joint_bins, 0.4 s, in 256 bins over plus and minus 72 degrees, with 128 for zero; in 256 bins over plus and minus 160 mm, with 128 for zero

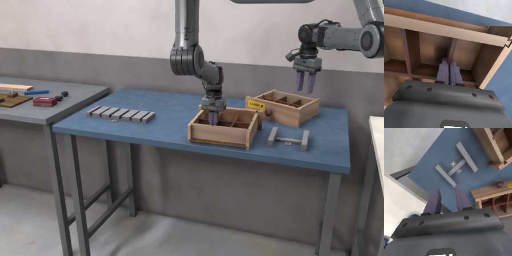R joints -48 8 -7 139 -23 -90 85, 157 -195 237, 1 0 -100, 79 61 1, 36. L joints -21 3 -21 94 13 -72 -11, 259 144 52, 0 -1 -100, 33 94 -1, 7. Torso joints 766. Base. Camera -1285 261 654, 93 -2 -37, -2 -100 -1

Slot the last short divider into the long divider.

128 128 128 128 128 128 128 98 128 129 127 128 129 128 128 70 128 128 128 128
